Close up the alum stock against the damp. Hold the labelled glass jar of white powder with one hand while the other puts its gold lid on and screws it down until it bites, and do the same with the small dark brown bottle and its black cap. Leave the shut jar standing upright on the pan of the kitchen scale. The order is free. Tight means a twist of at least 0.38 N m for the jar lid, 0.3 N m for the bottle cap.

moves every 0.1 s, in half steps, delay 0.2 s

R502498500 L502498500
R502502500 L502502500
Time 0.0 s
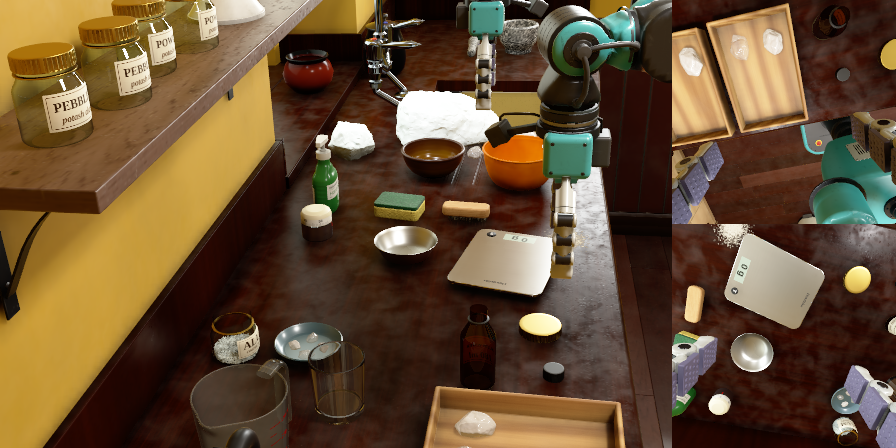C525 R556605596500600500478500402116e660554575 L560618485500600500522500598116e668553484

R502516500e498518500 L502516500e498518500
R502534500e498536500 L502534500e498536500
R504552499e498552500 L504554499e498552500
R502560500e500556500 L502560500e498556500
R504560499e500556500 L504560499e498556500
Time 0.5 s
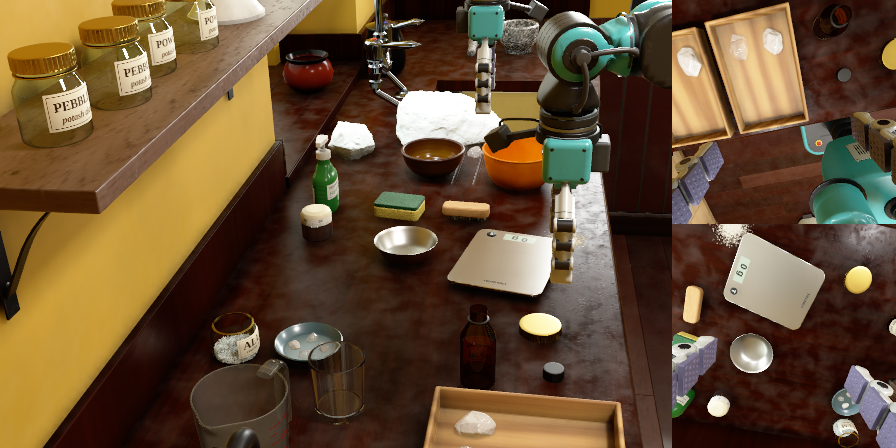C525 R556609596500600500478500402116e660559575 L560622485500600500522500598116e668558484

R502556500e498556500 L502554500e498554500
R502548500e496556501 L502546500e498554500
R502532500e494550501 L502532500e498550500
hold
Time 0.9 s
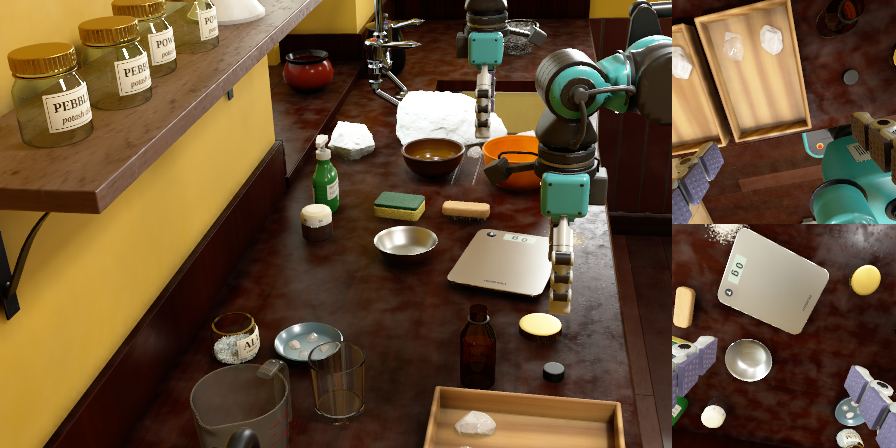C525 R556618596500600500478500402116e660566575 L561631485500600500522500598116e668565484

hold
hold
hold
hold
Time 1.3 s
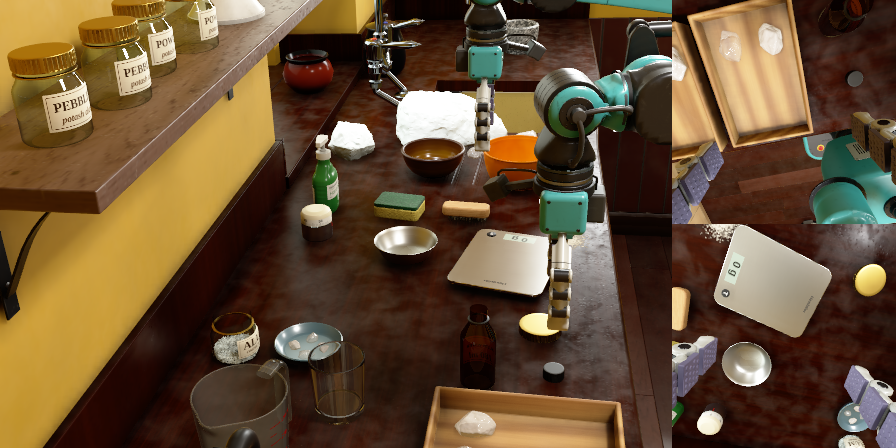C525 R556622596500600500478500402116e660572575 L560635484500600500522500598116e668571484

hold
R503504493496506499500 L505504507500500500495
R501512482489512494500 L506508515500500500482
R500526464480526487500 L510518525
R497538446469538483500 L511524533500500500471
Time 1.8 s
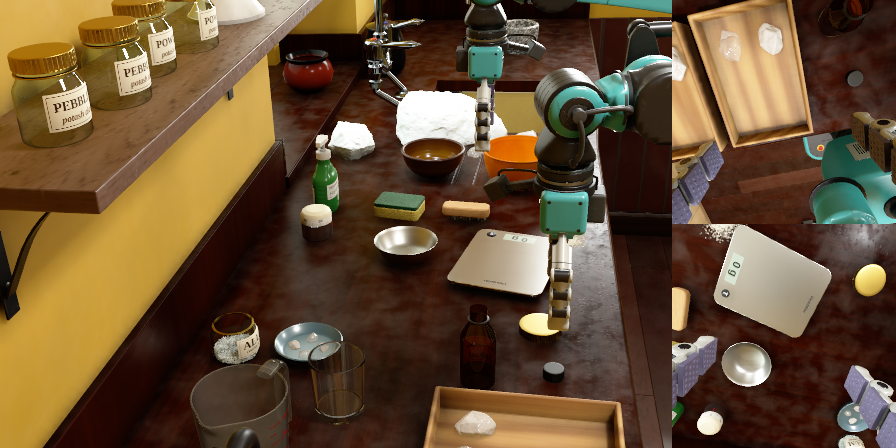C525 R556622596500600500478500402116e660572575 L561635485500600500522500598116e668571484

R494550428460550476500 L513532542
R495556416451558473500 L516538550
R493560408447562470500 L520544560
R493562406444564468500 L521550568500500500483
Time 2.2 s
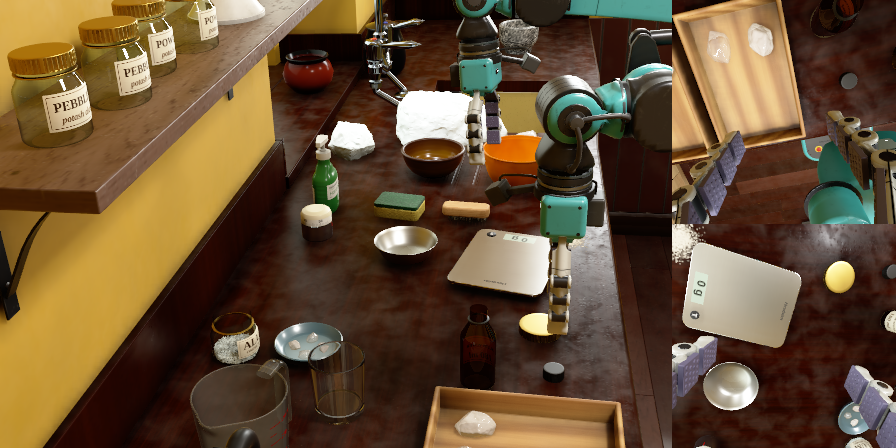C525 R555629586508598481456486411116e654573576 L562640491500600500522500598081e669571483

R493562404444564468500 L524552571
R491562406444566468493 L524554571502500500484
R491562406444566468500 L523556567
R491560406444566468477 L520556564
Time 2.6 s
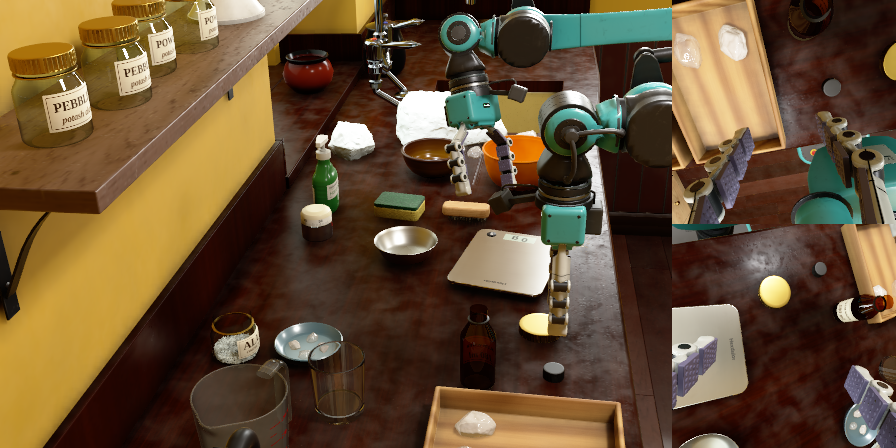C525 R553640571511585448424474440116e649575578 L565649502500600499522501598061e670571482

R489562407445564470500 L520558560
R489562407447564470485 L516558552
R489562409447564470500 L515556542
R490562412451560471492 L511550531502500500497
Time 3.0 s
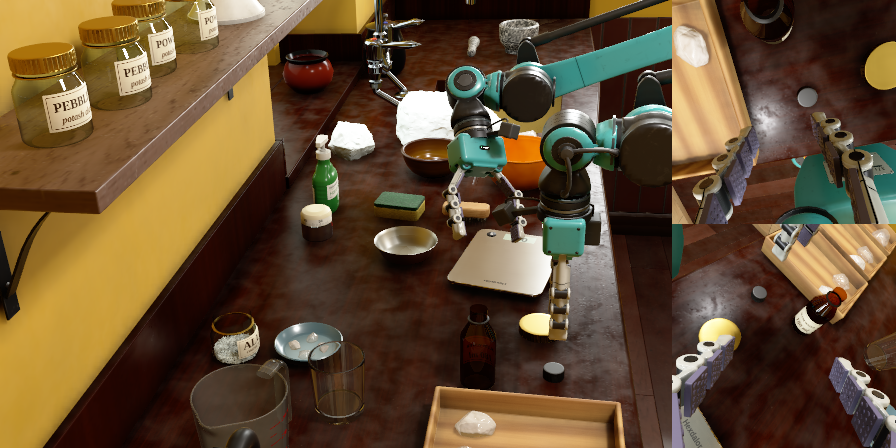C525 R551651555500564423405477481090e647576579 L568659512500600500521500598054e667571481

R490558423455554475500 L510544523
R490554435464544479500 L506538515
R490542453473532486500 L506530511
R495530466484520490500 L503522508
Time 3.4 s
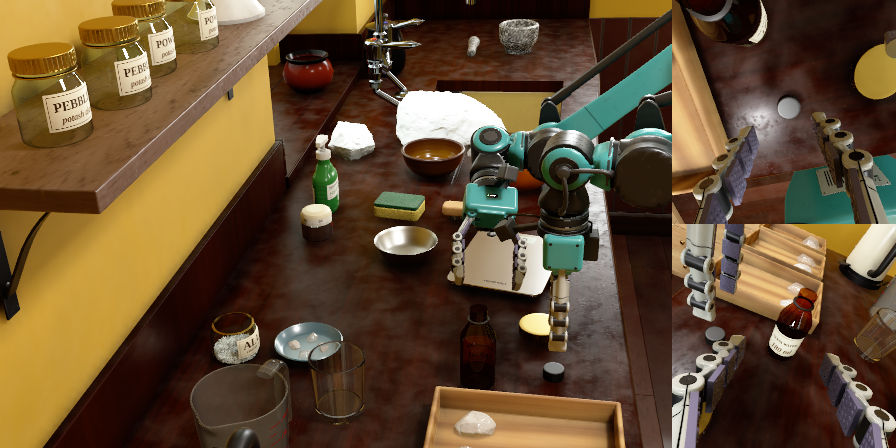C525 R549661543483544412402490515074e644577579 L570667517500600500521500598053e664571482

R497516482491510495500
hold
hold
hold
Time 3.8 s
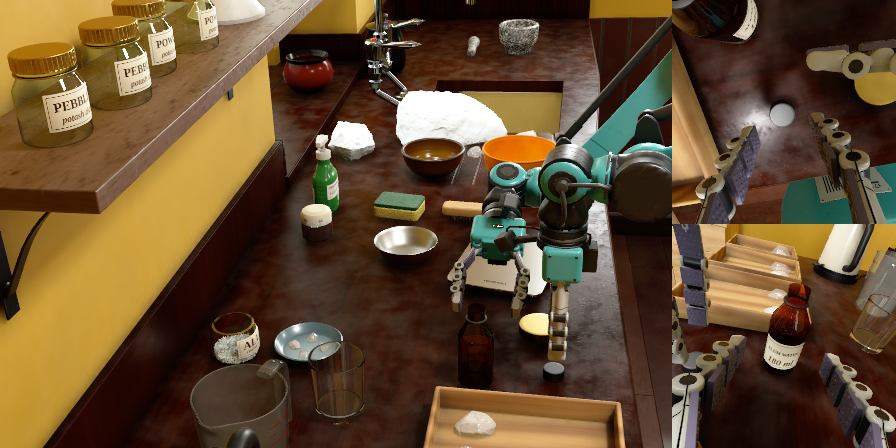C525 R548667536472534410405500530074e638579579 L570672519500600500521500598051e662570482

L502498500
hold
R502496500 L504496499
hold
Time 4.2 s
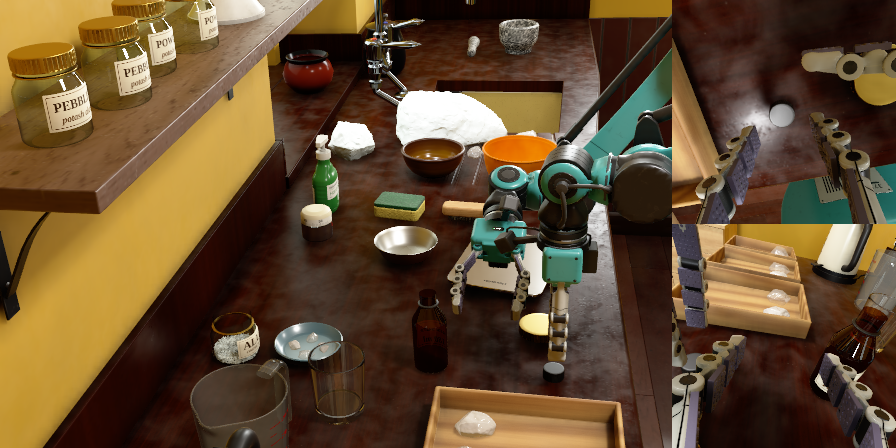C525 R548667536472534410405500530074e638579579 L570672519500600500521500598051e662570482

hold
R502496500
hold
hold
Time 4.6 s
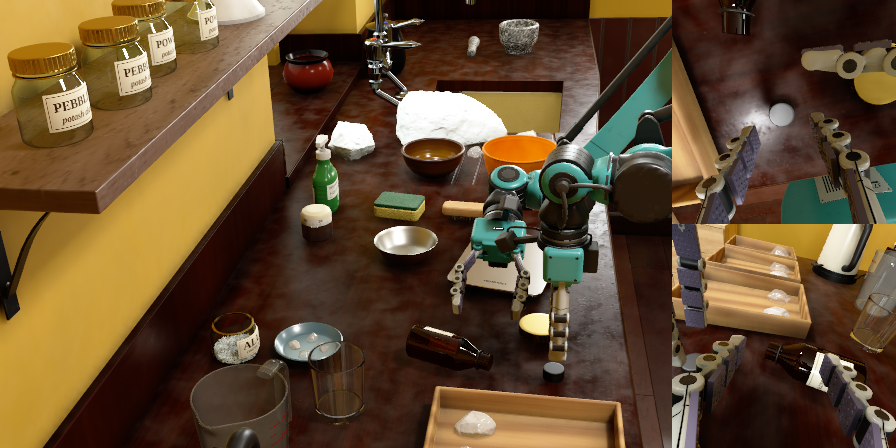C525 R548667536472534410405500530074e639579579 L571672519500600500521500598051e662570482

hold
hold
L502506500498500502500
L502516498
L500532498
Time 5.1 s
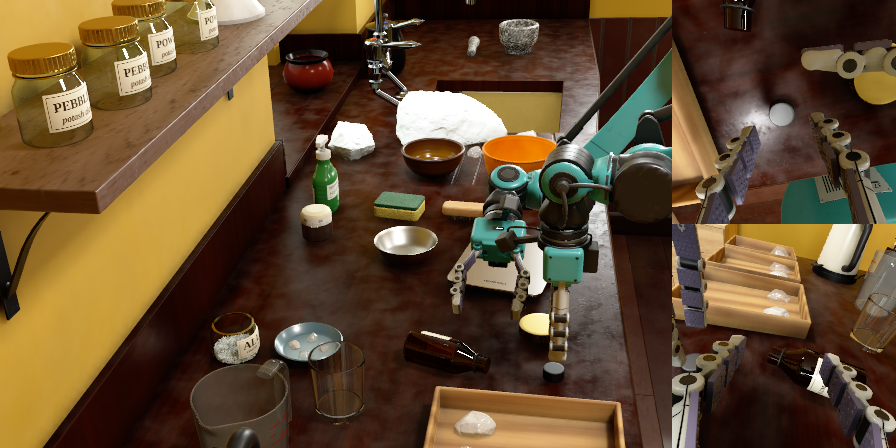C525 R548667536472534410405500530074e639579579 L571672519500600500521500598051e662570482

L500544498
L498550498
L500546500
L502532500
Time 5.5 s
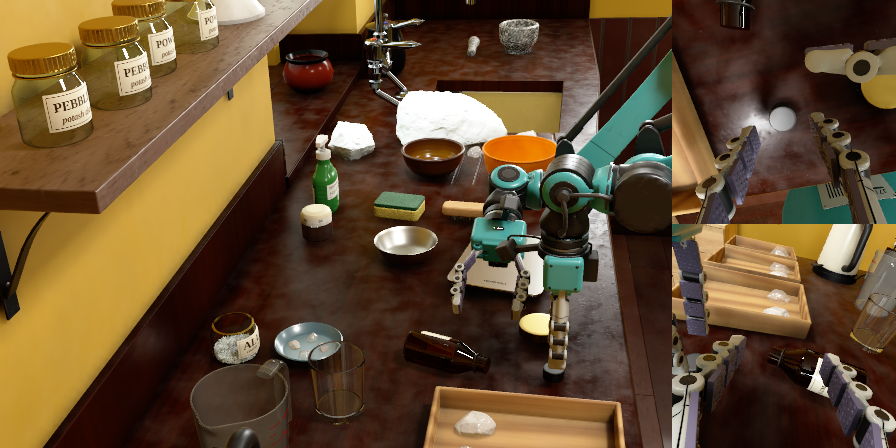C525 R548667536472534410405500530074e639579579 L570677519499600500521500598051e658570484

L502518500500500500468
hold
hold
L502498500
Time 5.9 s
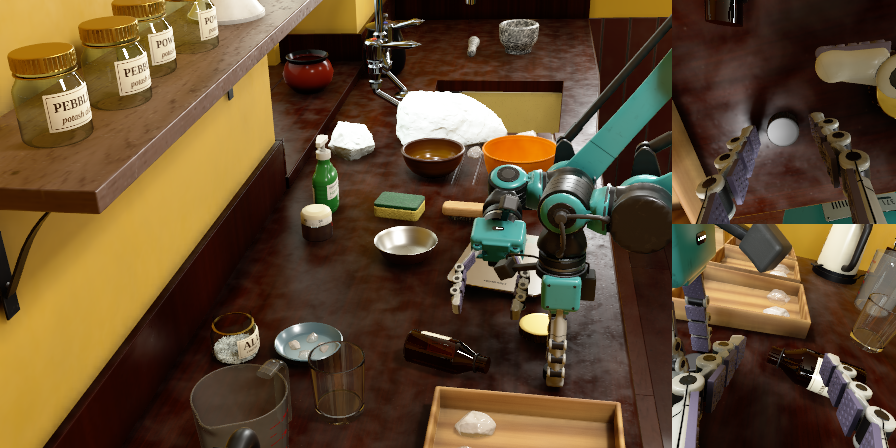C525 R548667536472534410405500530074e639579579 L570683519499600500521500598051e656570485

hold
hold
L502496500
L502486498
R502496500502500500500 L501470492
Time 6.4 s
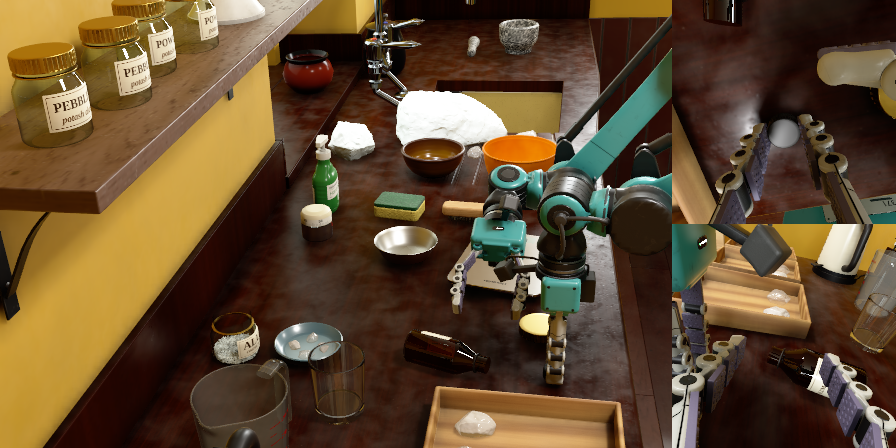C525 R548667536472534410405500530074e639579579 L570683519500600500521500598029e655570485

R501494496509496503500 L497448482500490500500
R499494492519490505500 L491428469500478500500
R496492486536482508500 L482420450500452500500
R491488481553472512500 L473420431500430500500
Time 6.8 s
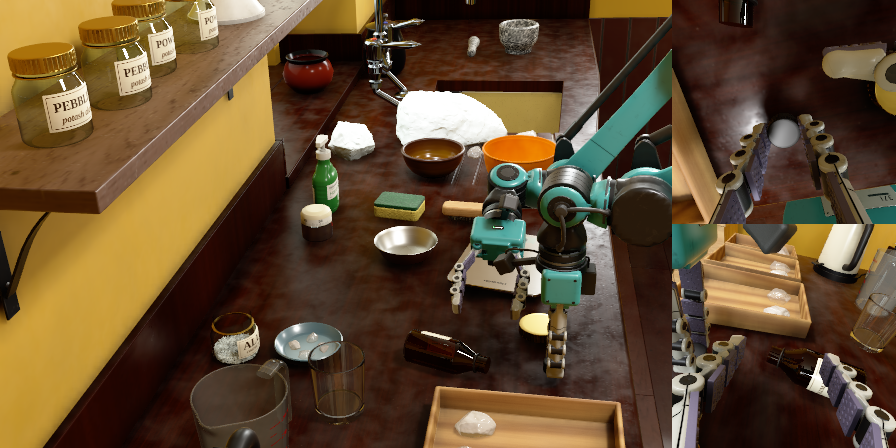C525 R548667536472536411404499529074e639579579 L570678517500600500519500598029e658570484

R488484476565464516500 L467422418500408500500
R486482474574458520500 L463426411498398500500
R486480474577454524500 L461430409498392500500
R484480474577452526500 L460436413498390500500
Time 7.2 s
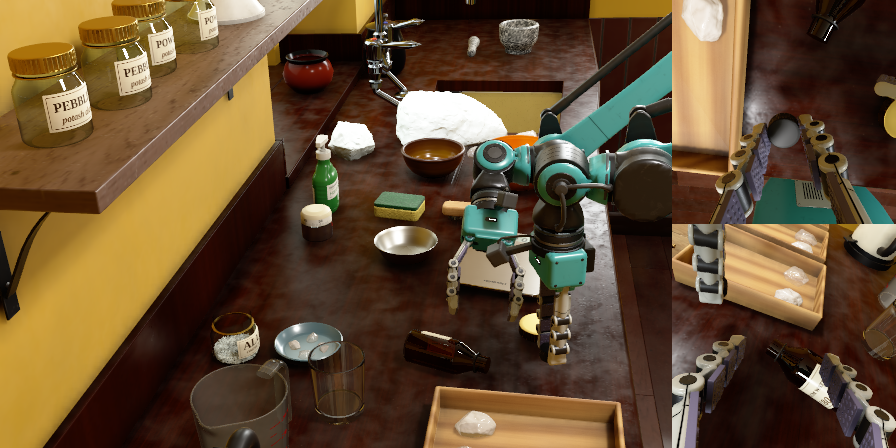C525 R546666533483560421402486511074e645576575 L565665506500600500480500598029e663570483

R484480474575450526500 L459446422498388500500
R484480476575448526500 L456456430498388500500
R484480476573446527500 L456466438498388500500
R484480478571446527500 L454472443498388500500
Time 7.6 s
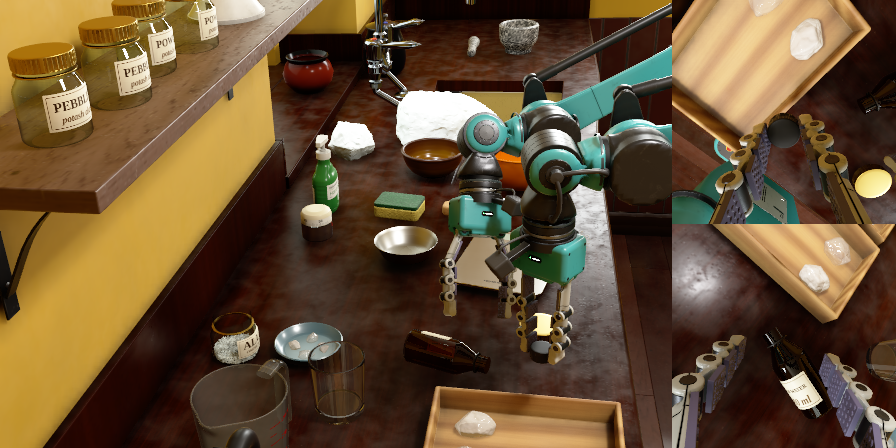C525 R542663528491589455408476470074e649575568 L557655491501600500421501561029e661570484

R482486479570446529500 L455474445498388500500
R481494485570446529500 L455474446498388500500
R482512491565448528500 L457474448498390500500
R484526499561452525500 L460476452498396502500
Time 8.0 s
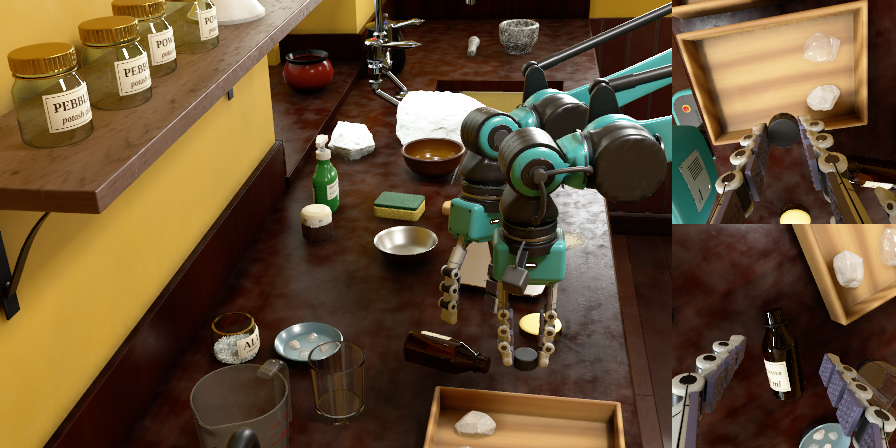C525 R539661524485598490427483434074e648575562 L549651481501600500400501501029e654570484

R486534504548462521500 L467480461498414502500
R491530506533472515500 L477486471498438502500
R497518505518484509500 L488490486500464500500
hold
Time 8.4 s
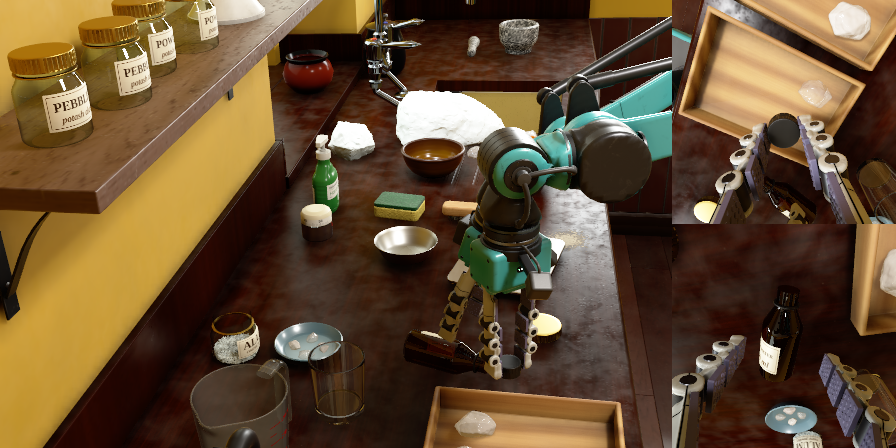C525 R536666524472595515447498415074e647576558 L543648474501600500413501451029e648571483

hold
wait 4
R503498506 L503496504
hold
hold
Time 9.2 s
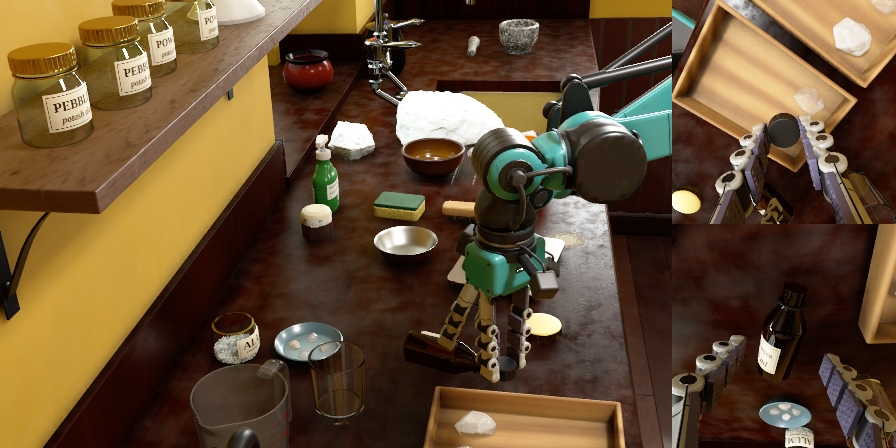C525 R536667524470594517450499414074e647577557 L542647473501600500417501445029e647571483

R502496502
hold
hold
R500504502
R499512504502502500500
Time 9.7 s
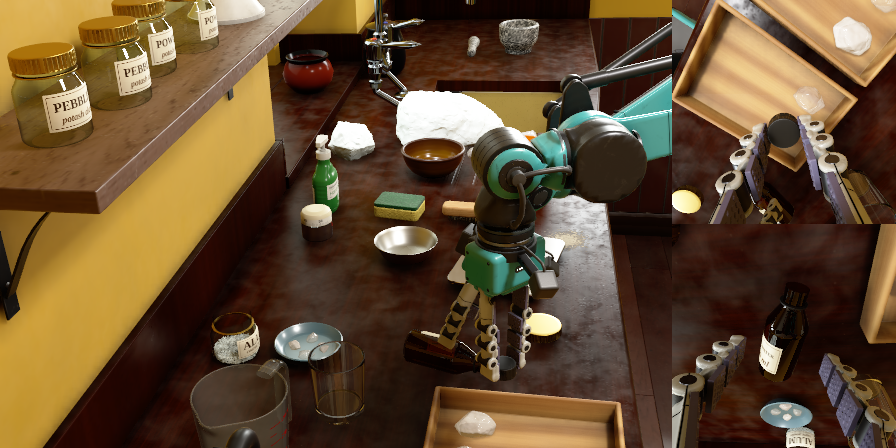C525 R536667524470594517449499414074e647576557 L542647473501600500417501445029e647571483

R493530507
R487544510502504500500 L502496502
R483556511
R482558513
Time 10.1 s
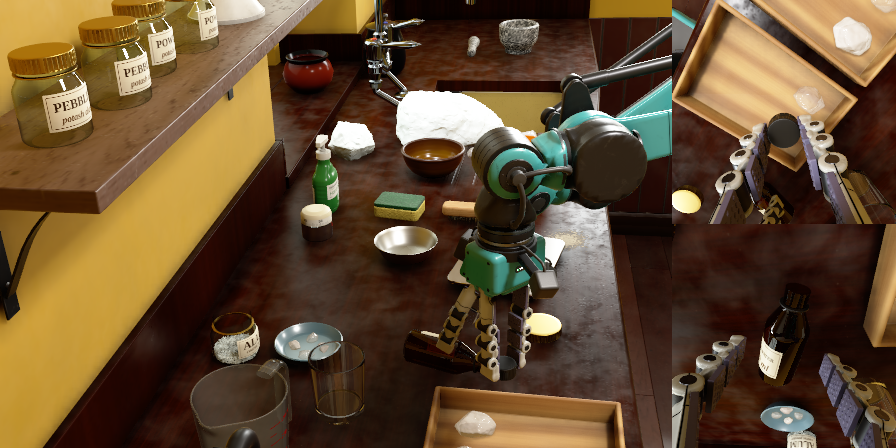C525 R535670525470594518449500414074e646577557 L542647473501600500417501445029e648571483

R486552512
R487542510
R493528507
R497516505500502500466
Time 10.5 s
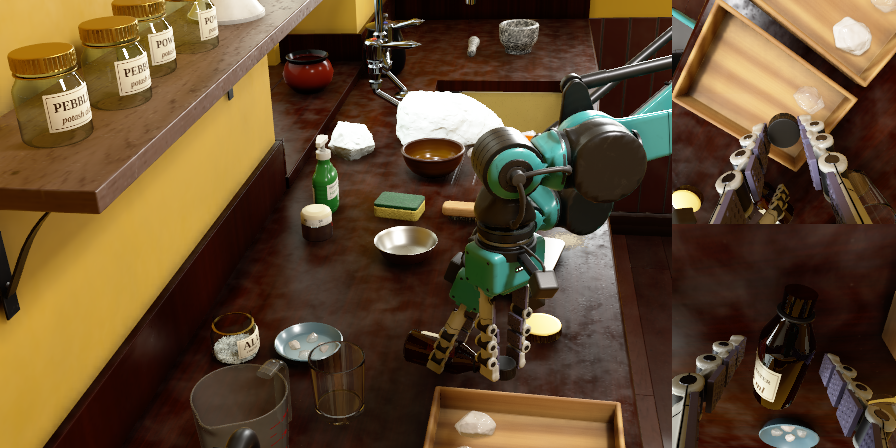C525 R532680527471594518448501415074e640580555 L542647473501600500417501445029e648571483

R499506504
hold
hold
hold
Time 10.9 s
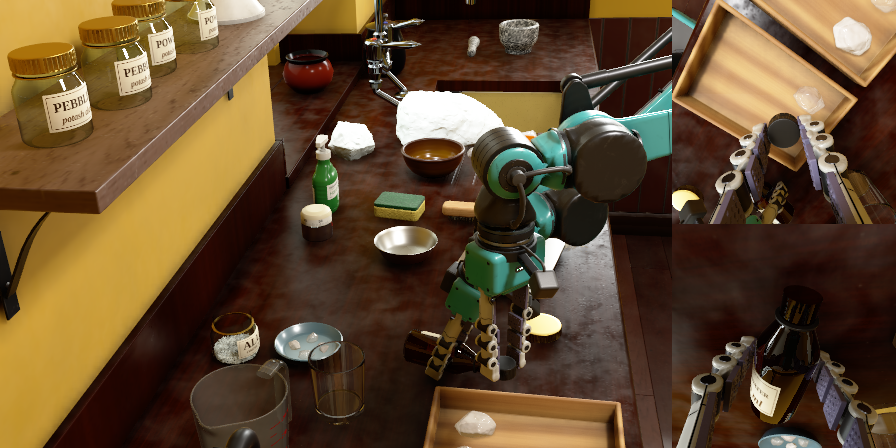C525 R531683527471594519447501415050e638581554 L542647473501600500417501445029e648571483

hold
R502496502
R502488502
R502476502
R504458499497502496500
R504446499495506493500
R506444499487514484500
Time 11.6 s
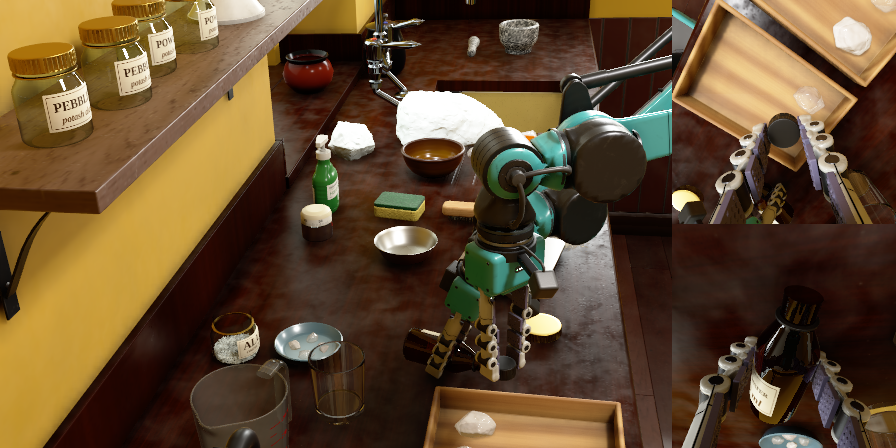C525 R531682528471594519447501415049e638581554 L542647473501600500417501445029e648571483

R508450497478522477500
R510458496471530468500
R510464496468536463500
R510468496463538461500
